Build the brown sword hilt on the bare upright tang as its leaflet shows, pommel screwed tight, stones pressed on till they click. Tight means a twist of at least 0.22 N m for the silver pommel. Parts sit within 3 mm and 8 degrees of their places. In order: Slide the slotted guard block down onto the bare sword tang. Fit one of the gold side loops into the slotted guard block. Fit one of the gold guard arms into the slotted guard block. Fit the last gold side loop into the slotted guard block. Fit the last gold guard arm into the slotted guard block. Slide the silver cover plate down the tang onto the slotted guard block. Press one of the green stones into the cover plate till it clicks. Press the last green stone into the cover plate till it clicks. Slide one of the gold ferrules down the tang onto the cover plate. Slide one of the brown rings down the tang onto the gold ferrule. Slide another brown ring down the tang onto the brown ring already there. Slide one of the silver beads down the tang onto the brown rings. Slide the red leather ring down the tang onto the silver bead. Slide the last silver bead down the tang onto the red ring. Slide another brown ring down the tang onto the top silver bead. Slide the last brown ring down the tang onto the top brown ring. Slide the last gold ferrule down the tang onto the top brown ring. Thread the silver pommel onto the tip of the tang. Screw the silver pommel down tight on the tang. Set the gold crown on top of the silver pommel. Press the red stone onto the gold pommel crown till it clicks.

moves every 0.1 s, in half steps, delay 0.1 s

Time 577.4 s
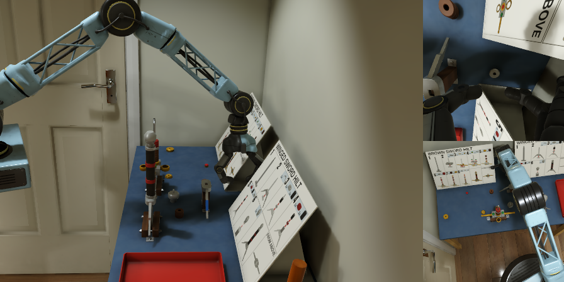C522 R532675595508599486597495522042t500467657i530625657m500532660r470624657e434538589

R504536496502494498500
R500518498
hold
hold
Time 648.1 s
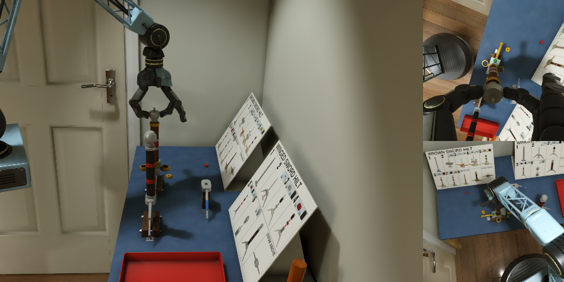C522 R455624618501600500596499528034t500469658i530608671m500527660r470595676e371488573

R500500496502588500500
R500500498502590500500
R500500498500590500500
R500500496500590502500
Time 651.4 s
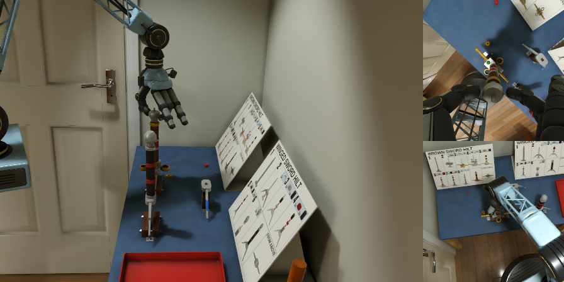C522 R455624618500600500579499439048t500463658i530621661m500535660r470623659e368489576

R500500500500412500500i500502498
R500500500500412500500i500501499r500504496
R500498500500412500500r500505496
R500498500500412500500
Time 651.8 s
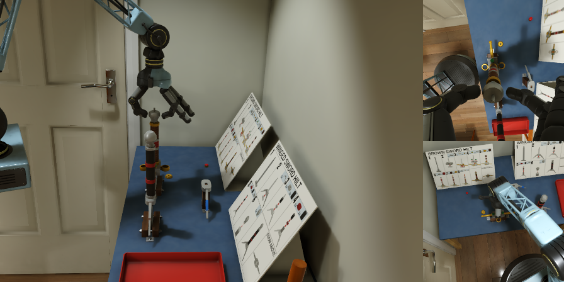C522 R455624618500600500600500499048t500463658i530624657m500535660r470621661e370489574

R500500500500412500500
R500502500500412500500r500501499
R498500500500412500500
R498500500500412500500
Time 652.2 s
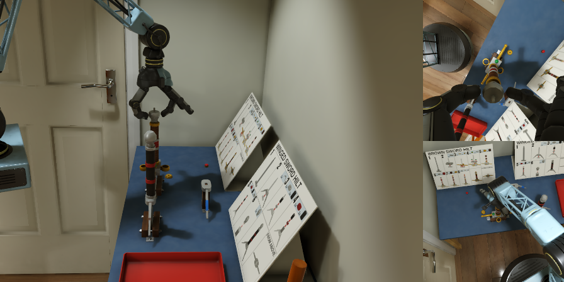C522 R455624618501600500580500559048t500463658i530625657m500535660r470625657e371489572

R500500500500412500500
R500500500500410500500
R500500500500410500500
R500500500500412500500
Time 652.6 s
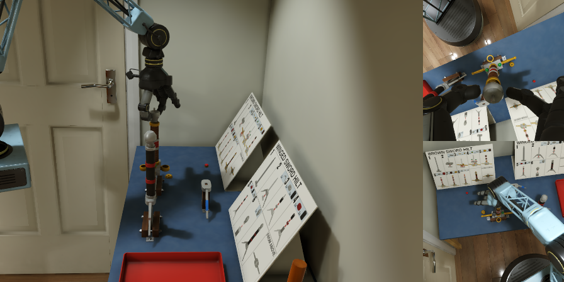C522 R455624618501600500535500594048t500463658i530625657m500535660r470625657e372489570

R500500500500412500500
R500500500500412500500
R498498500500412500500
R498500500500412500500
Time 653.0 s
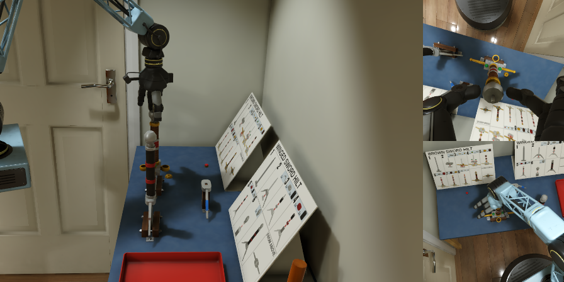C522 R455624618501600500464500593048t500463658i530625657m500535660r470625657e373489568

R500500500500412500500
R500500498500412500500
R500500498500412500500
R500500500500412500500
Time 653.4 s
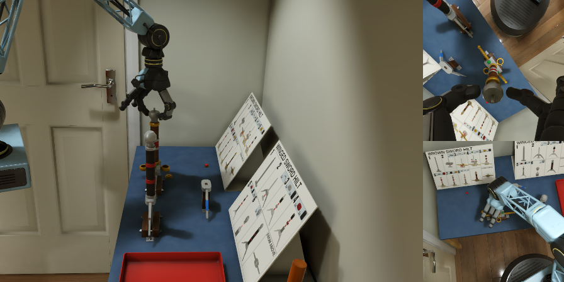C522 R455624618501600500415500552048t500463658i530625657m500535660r470625657e374489566

R500500500500412500500
R500500500500422500500
R500500498500438500500
R500498500500462500500
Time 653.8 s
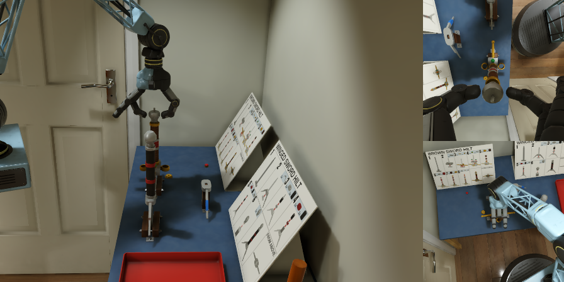C522 R455624618500600500400500495048t500463658i530625657m500535660r470625657e375489563

hold
R500500500500498500500
hold
Rm500499500
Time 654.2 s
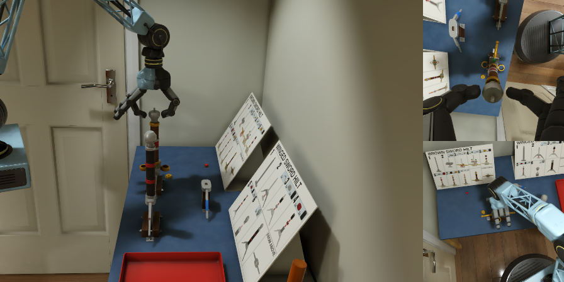C522 R455624618500600500401500483048t500463658i530625657m500535660r470625657e376489563

Rt500504500m500495500
hold
Rt500504500m500495500
Rt500503500m500495500
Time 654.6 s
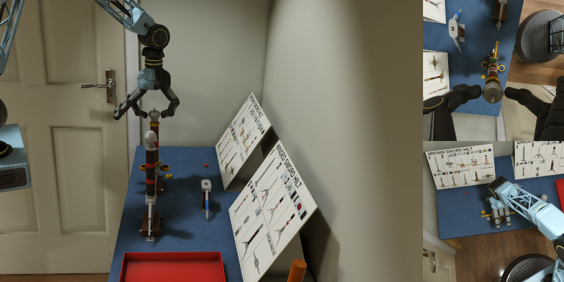C522 R455624618500600500401500484041t500466658i530625657m500531660r470625657e376489563

Rt500506500m500495500
Rt500501500m500495500
Rt500502499i500499501m500497499r500499501
Rt500504498i500494505m500493497r500495504
Rt500508497i500493506m500489495r500493506
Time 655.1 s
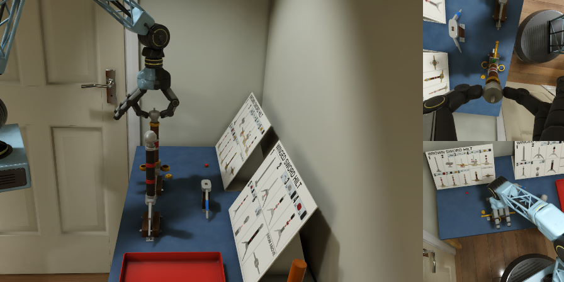C522 R455624618500600500401500484036t500468658i530625657m500528661r470625657e376489563

R500500500500502500500i500492506m500489495r500493506
R500500500500522498500t500508497i500492506m500488495r500492506
R500500500500550498500i500492506r500492506
R498498500500572500500i500492505r500492506
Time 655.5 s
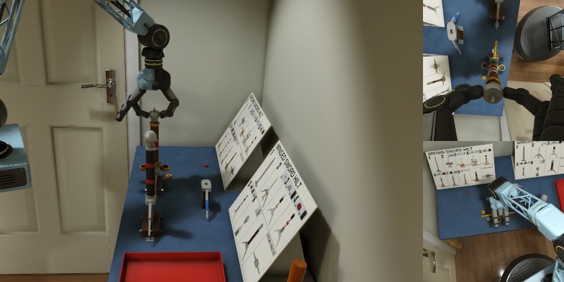C522 R455624618501600500400501494034t500469658i530615665m500527660r470616665e376489563

R500500500500584500500i500492505r500492505
R500500502500588500500i500492505r500492505
R500498502500590500500i500492505
R500500500500590500500i500492505r500493504
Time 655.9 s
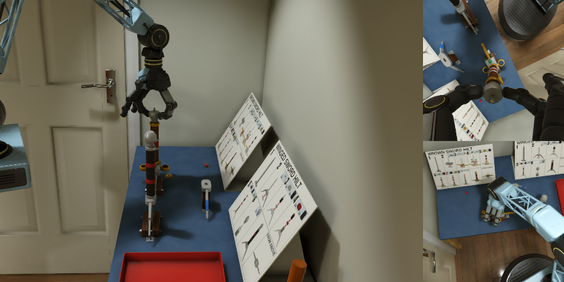C522 R455624618501600500415501553034t500469658i530606671m500527660r470606671e374489565

R500500500500590500500i500491504r500494503
R500500500500590500500
R500500500500590500500i500495502r500496502
R500498500500588500500r500496502
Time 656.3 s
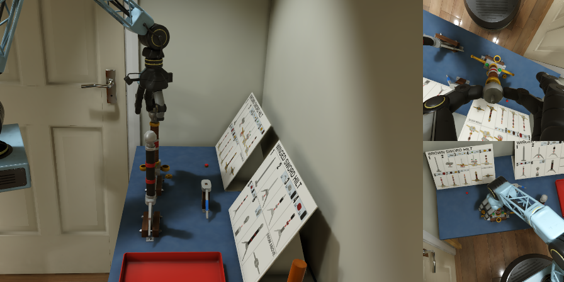C522 R455624618501600500465501594034t500469658i530596675m500527660r470600674e373489567

R502500500500588500500
R502500500500590500500
R500500500500590498500
R500500500502590498500
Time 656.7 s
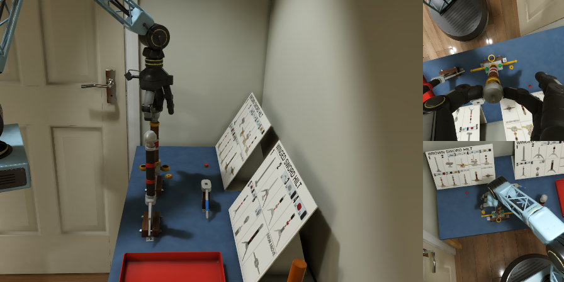C522 R455624618501600499529500596034t500469658i530595676m500527660r470596676e372489570

R500498500502590500500
R502500500500590502500
R502500500500588500500
R500498500500588500500
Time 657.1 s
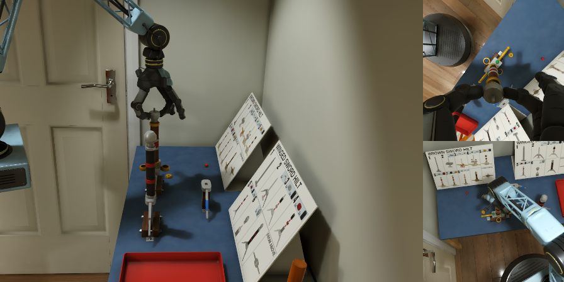C522 R455624618501600500582500558034t500469658i530595676m500527660r470596676e371489572

R500498500500590500500
R500500500500590500500
R500500498502590500500
R500500498502590500500
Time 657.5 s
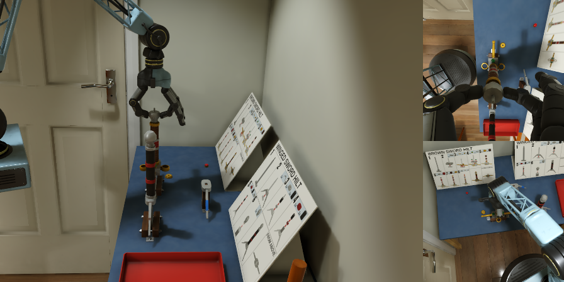C522 R455624618501600500600499496034t500469658i530595676m500527660r470596676e370489574

R500498500500590500500
R500498500500590500500
R500500498500590500500
R500500498500588500500
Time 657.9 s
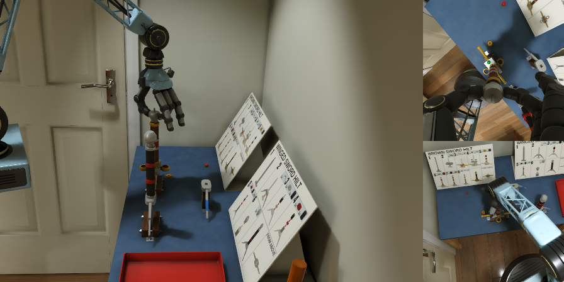C522 R455624618501600500577499436034t500469658i530595676m500527660r470596676e369489576

R500500500500588500500
R500498500500590500500
R498498500500590500500
R498500500500590500500
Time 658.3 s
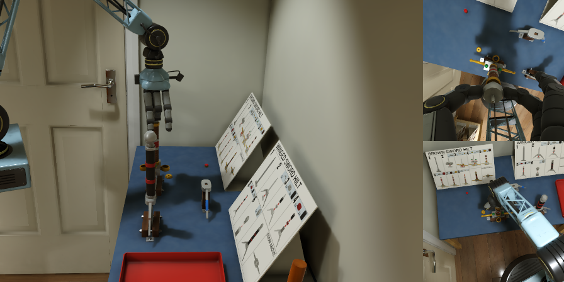C522 R455624618501600499522499402034t500469658i530595676m500527660r470596676e367489578

R500500500502590500500
R500498500502590500500e489500519
R498498500500580500500
R498500500500568500500
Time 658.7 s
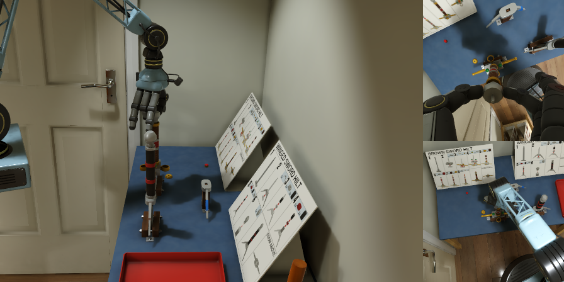C522 R455624618501600500458501409034t500469658i530595676m500527660r470596676e366489581

R500500500500546500500
R500498500500522500500
hold
hold
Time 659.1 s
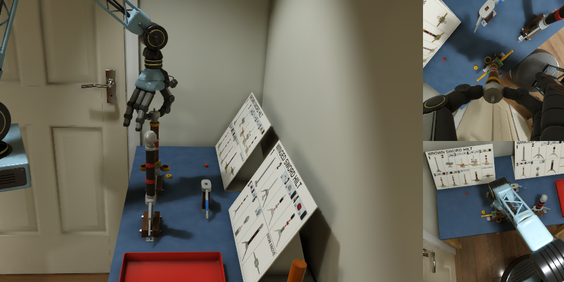C522 R455624618501600500434501425034t500469658i530595676m500527660r470596676e365489583

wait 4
Rt500505498m500491497r500499500
R500498500500496500500t500502499m500497499
R500498500500484500500t500499500m500501500r500501500
R500498500500468500500r500501500
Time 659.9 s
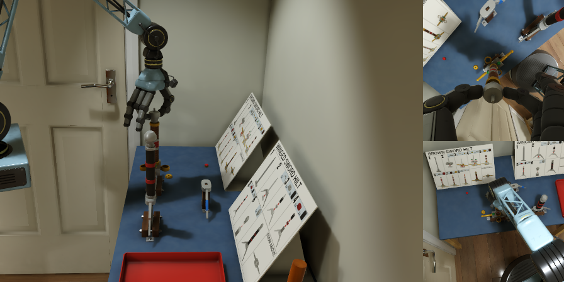C522 R455624618501600500437500423035t500469658i530595676m500527660r470595676e365489583

R500498500500442500500t500499500
R500500498500422500500t500499500m500501500
R500500500500412500500t500496500m500503500
R500500500500412500500t500494500i500511494m500506499r500510494
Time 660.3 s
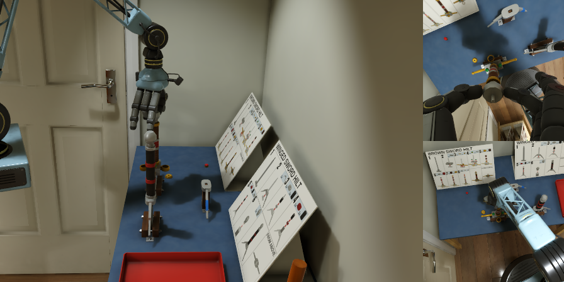C522 R455624618501600500477500403038t500467658i530595676m500529660r470597676e366489581

R500498500500412500500i500517491r500516491
R502498498500410500500t500498500i500517491m500503500r500517490
R502500500500410500500i500516490r500516489
R500500500500412500500t500501500i500514489r500511491
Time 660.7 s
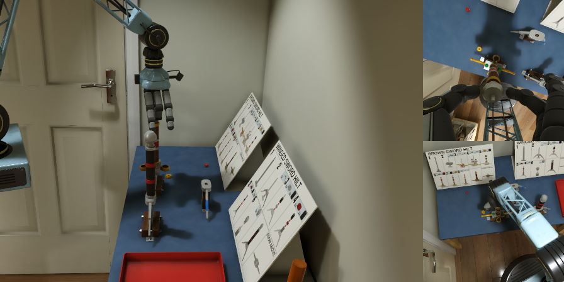C522 R455624618501600500541499409048t500463658i530611668m500534660r470612667e367489579

R500500500500412500500i500511491r500510492
R500498500500412500500r500507494
R500500500500412500500i500504497
R500500500500412500500
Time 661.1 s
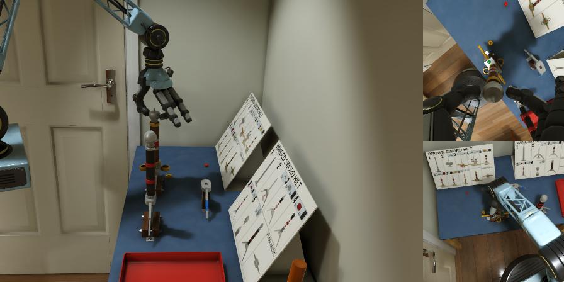C522 R455624618501600500588499452048t500463658i530623658m500534660r470624658e368488576

R500500500500412500500r500502498
R500500502500412500500
R500500502500410500500
R500500500500412500500
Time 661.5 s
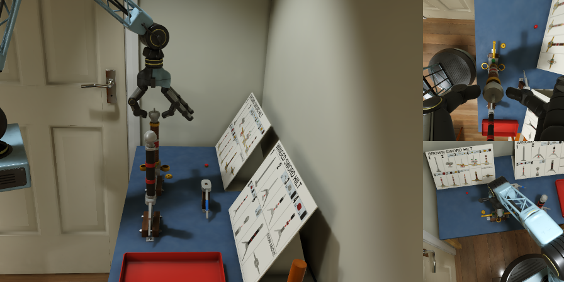C522 R455624618501600500600499507047t500463658i530625657m500534660r470622659e370488574

R500500500500412500500
R500500500500412500500
R500500500500412500500
R500500500500412500500
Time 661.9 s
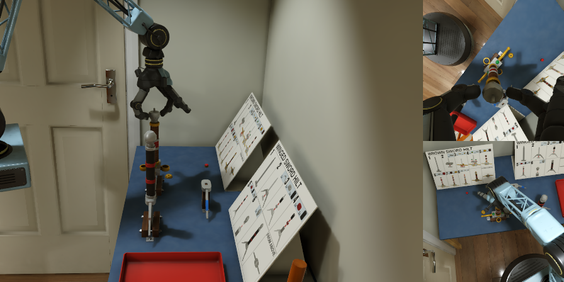C522 R455624618501600500570499572047t500463658i530625657m500534660r470622659e371488572

R498500500500412500500
R500500500498412500500
R500498500498410500500
R500500500500410500500
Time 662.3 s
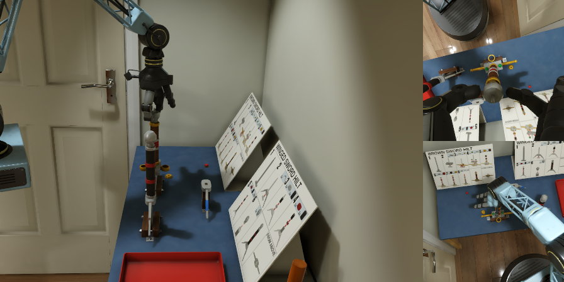C522 R455624618501600500520500598047t500463658i530625657m500534660r470622659e372488570

R498500498500412500500
R498500498500412500500
R500500500500412500500
R500500500500412500500
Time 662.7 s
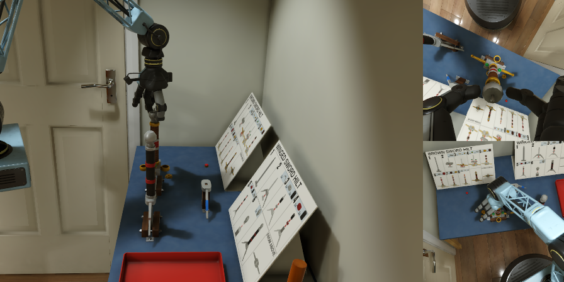C522 R455624618501600500456501590047t500463658i530625657m500534660r470622659e373488568

R500500500500412500500
R500500500500412500500
R500500498500412500500
R500500498500412500500
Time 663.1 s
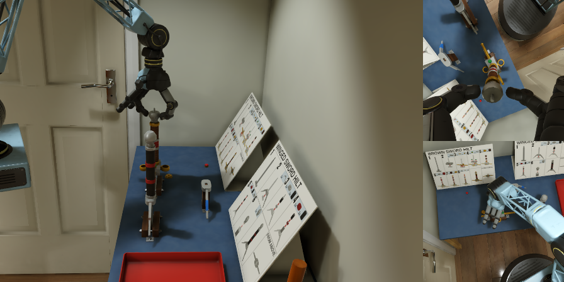C522 R455624618501600500411501545047t500463658i530625657m500534660r470622659e374489565

R500498500500422500500
R500500500500438500500
R500500500500462500500
hold
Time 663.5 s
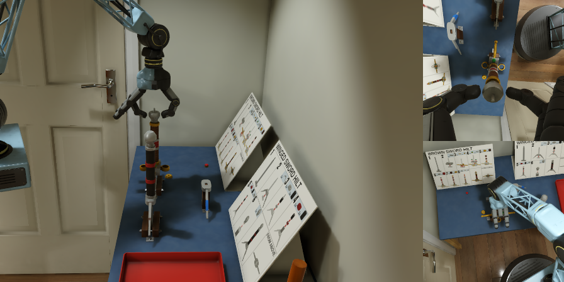C522 R455624618501600500401501487047t500463658i530625657m500534660r470622659e376489563

R500498500500498500500
hold
R500500500m500499500
Rt500504500m500495500
hold
Rt500504500m500495500
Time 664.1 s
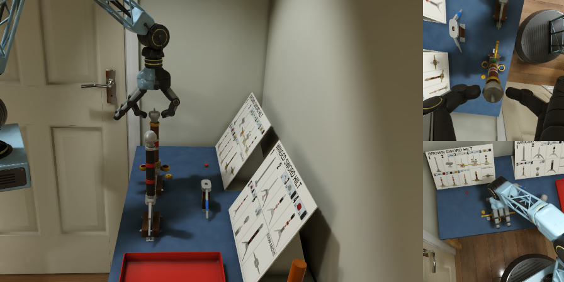C522 R455624618501600500401501484046t500464658i530625657m500533660r470622659e376489563

Rt500504500m500495500
Rt500506500m500495500
Rt500501500m500499500
Rt500502499i500499501m500496498r500501499
Rt500504498i500495504m500492496r500498502
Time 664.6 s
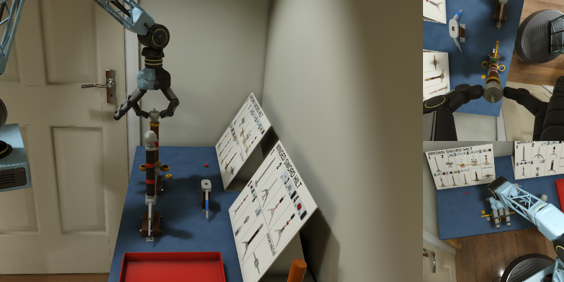C522 R455624618501600500401501484037t500468658i530625657m500528661r470622659e376489563

Rt500507497i500491507m500488495r500494505
R500500500500502500500i500492507r500491507
R500500500500522500500t500508497i500492506m500488495r500491507
R500500500500548500500i500492506r500494505
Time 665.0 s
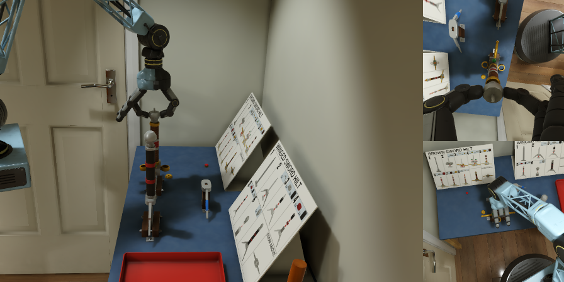C522 R455624618501600500401501484035t500469658i530617663m500527660r470616665e376489563

R500500500500572500500i500492506r500497502
R500500500500584500500i500492505r500498501
R500500500500588500500i500493504r500497502
R500498500500590500500i500497502r500497502
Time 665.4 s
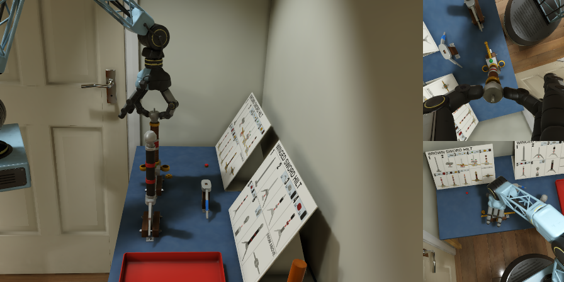C522 R455624618501600500407501538034t500469657i530607671m500527659r470608670e375489565

R500500502500590500500i500496502r500496502
R500500500500590500500i500495502r500498501
R500500500500590500500i500497501r500498501
R500500502500590500500i500497502r500497502
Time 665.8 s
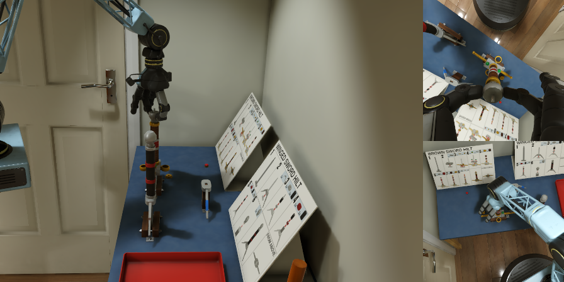C522 R455624618501600500450501587034t500469657i530601674m500527659r470605672e374489567

R500500500500590500500i500495502
R500500500500588500500
R500500500500588500500i500498501r500499500
R500500500500590500500i500498501r500501499
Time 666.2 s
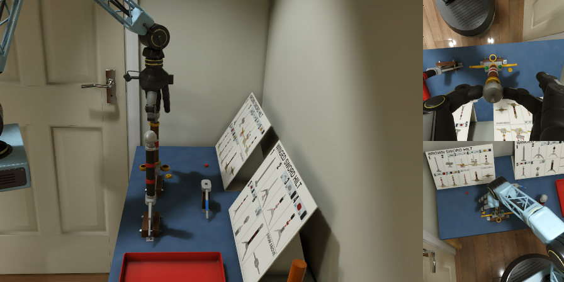C522 R455624618501600500513500599034t500469657i530596676m500527659r470602674e373488569

R500500500500590500500
R500500502500590500500r500498501
R500498500500590498500
R500498500500590498500
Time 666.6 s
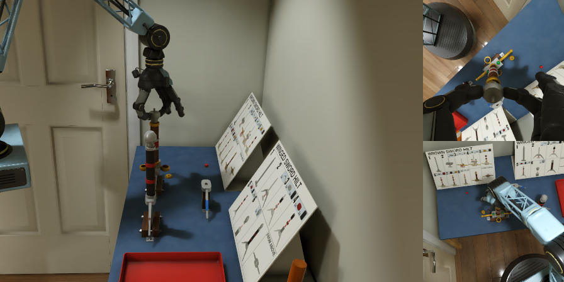C522 R455624618500600499571500570034t500469657i530595676m500527659r470602674e372489571

R500500500502590500500
R500500500502590500500
R500498500500588500500
R500500500500588500500
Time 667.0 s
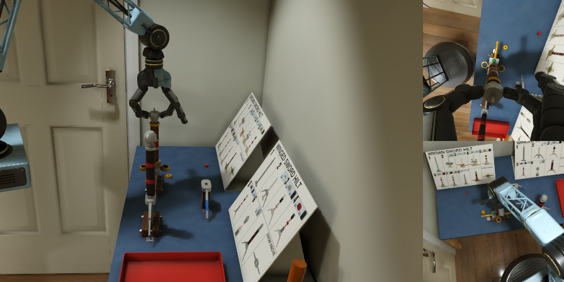C522 R455624618501600500598499520034t500469657i530595676m500527660r470600675e370488573

R500500500500590500500
R500498500500590500500
R500500500500590500500
R500500500500590500500
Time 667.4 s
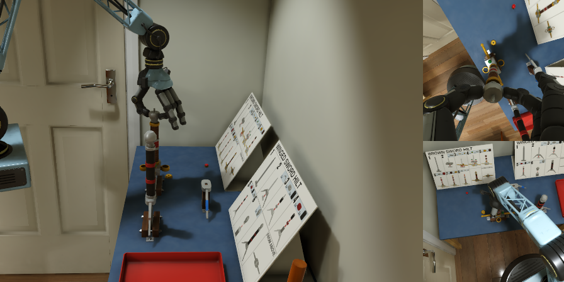C522 R455624618501600500590499457034t500469657i530595676m500527660r470600675e369488575

R500498500500590500500
R500500500500588500500
R500500500500588500500
R500498500500590500500
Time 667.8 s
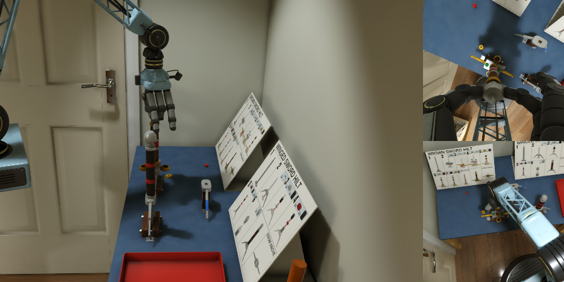C522 R455624618501600500538499407034t500469657i530595676m500527660r470600675e368489578

R500498500500590500500
R500500500500590500500
R500500500500590500500
R500500500500582500500
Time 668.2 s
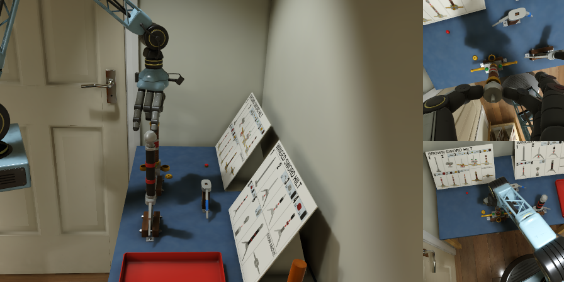C522 R455624618501600500473500404034t500469658i530595676m500527660r470600675e366489580

R500500500500568500500
R500498500500546500500
hold
R500500500500504500500
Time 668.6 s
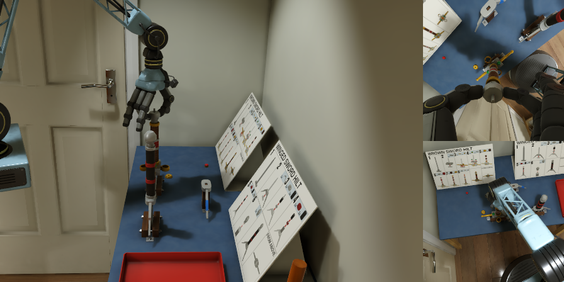C522 R455624618501600500435500424034t500469658i530595676m500527660r470600675e365489582

hold
Rm500489496r500499500
Rt500503499m500494498
Rt500499500m500499500r500501500
R500500500500490500500m500501500r500501500
R500500500500476500500t500499500
R500500500500452500500t500499500m500501500
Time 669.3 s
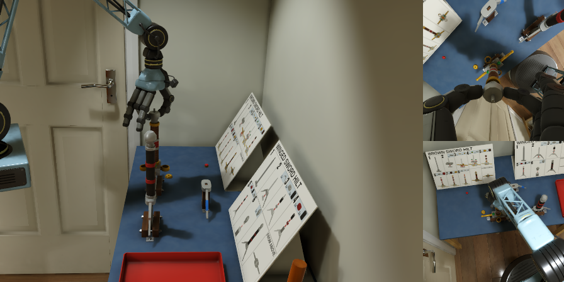C522 R455624618501600499439500421037t500468658i530595676m500528660r470600675e365489582

R500500500500428500500t500498500m500501500
R502500498500416500500t500494501i500504498m500505500r500503498
R502500500500412500500t500495500i500516491m500506500r500513492
R500498500500412500500t500497500i500517491r500514491
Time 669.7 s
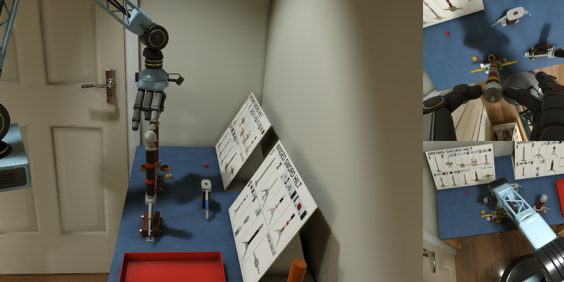C522 R455624618501600499486500401043t500465658i530596676m500531660r470601674e366489580

R500498500500410500500i500516490m500502500r500515490
R500498500500410500500i500515489r500512491
R502500500500412500500i500511491r500511491
R500500500500412500500i500510492
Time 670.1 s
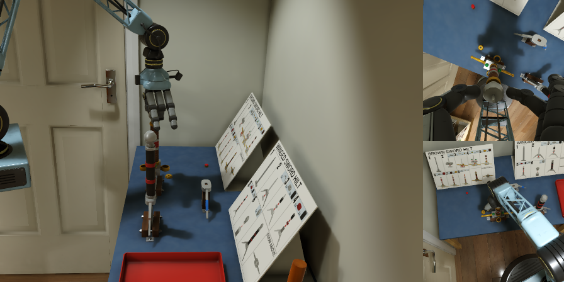C522 R455624618501600499550499413048t500463658i530617663m500535660r470618663e368489578

R500500500500412500500r500505496
R500500500500412500500
R500500500500412500500i500501499
R500500500500412500500
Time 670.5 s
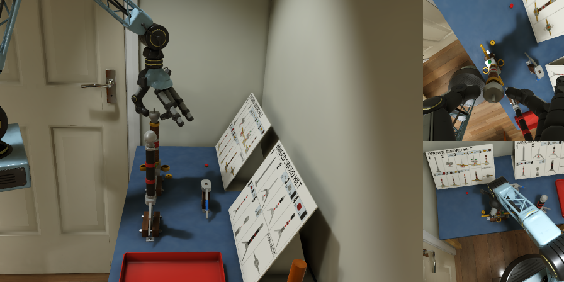C522 R455624618501600499592499461048t500463658i530624657m500535660r470625657e369488576

R500500500500412500500
R500500500500412500500
R500500500500412500500
R500498500500412500500
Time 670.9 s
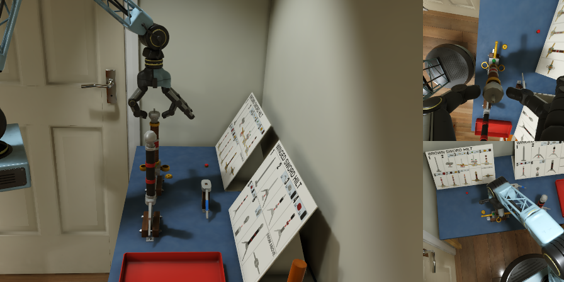C522 R455624618501600500597499524048t500463658i530625657m500535660r470625657e370488573

R500500500500410500500
R500500500500410500500
R500500500498412500500
R500500500498412500500
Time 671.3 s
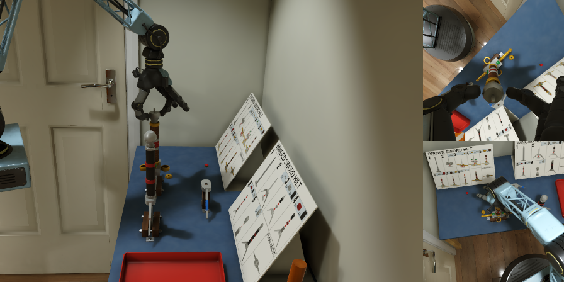C522 R455624618501600500562499579048t500463658i530625657m500535660r470625657e371488571

R498500502500412500500
R500500500500412500500
R500498498500412500500
R500500500500412500500
